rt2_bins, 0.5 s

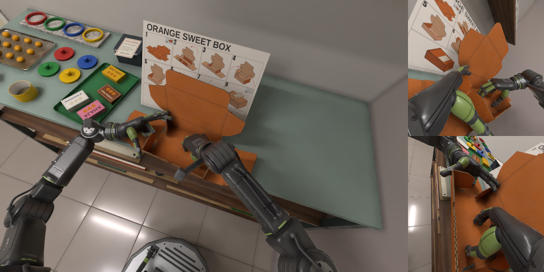R 516 143 878, -1 -2 -100, 49 87 -2, 59, tips 15 10 124, 23 83 125, 6 85 125, -10 40 66, -21 39 60. L 494 278 915, -8 -99 -12, -97 10 -20, 96, tips 17 31 114, 27 -144 96, 16 -135 116, -10 -37 59, -21 -38 54. Base. Camera 299 24 1510, 43 18 -89, 49 -87 6

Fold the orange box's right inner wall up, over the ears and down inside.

0 128 128 128 128 128 128 108 128 128 128 128 128 128 128 127 128 128 128 128 128 128 128 128 128 128 128 129 128 0 128 128 128 126 128 128 130 133 130 128 128 128 128 128 128 128 128 128
